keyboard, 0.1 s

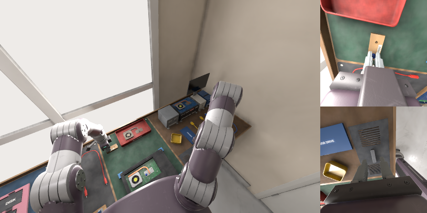R 245 775 361, 0 100 0, 55 0 -83, 36. L -363 812 392, 0 100 0, 55 0 -84, 11. Base. Camera 1641, 0 71 71, 100 0 0

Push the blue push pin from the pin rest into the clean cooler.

L> r9 x11
